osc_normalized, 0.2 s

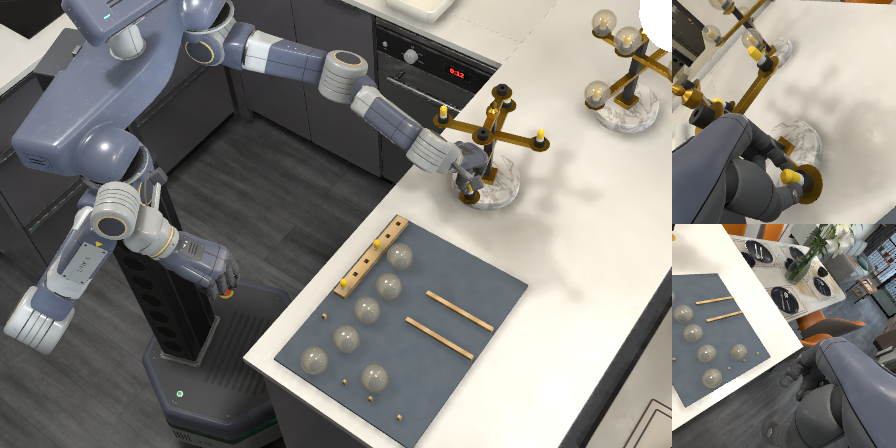R 343 -373 411, 0 0 -100, 99 15 0, 24, tips 15 20 125, 15 74 126, 6 44 75, -10 40 66, -21 40 59. L 678 137 167, 0 4 -100, -49 -87 -3, 4, tips 17 -33 124, 17 -59 126, 6 -45 62, -10 -43 56, -22 -42 51. Base. Camera 863 -1020 1614, -24 55 -80, 95 31 -8

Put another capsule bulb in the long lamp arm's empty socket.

[0.000, 0.000, 0.000, 0.000, 0.000, 0.000, 0.50, 0.000, 0.000, 0.000, 0.000, 0.000, 0.000, 0.000, 0.000, 0.000, 0.000, 0.000, 0.000, 0.000, 0.000, 0.000, 0.000, 0.000, 0.000, 0.000, 0.000, 0.000, 0.87, -0.004, 0.063, 0.014, -0.005, -0.065, 0.016, 0.000, 0.000, 0.000, 0.000, 0.000, 0.000, 0.000, 0.000, 0.000, 0.000, 0.000, 0.000]
